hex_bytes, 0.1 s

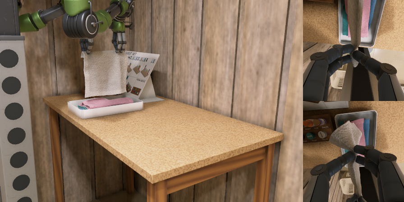R -164 72 1436, -1 100 3, 55 3 -83, 0, tips 0 -7 142, 12 9 145, -12 9 145. L -297 75 1347, -2 100 5, 55 6 -83, 0, tips 0 7 141, 12 -9 145, -12 -9 144. Base. Camera 1167, 0 22 97, 100 -1 0

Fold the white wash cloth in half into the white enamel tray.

7FA767819816808800FFF8008008008008008008008008007F676E82582880D801FFF800800800800800800800800800800800800
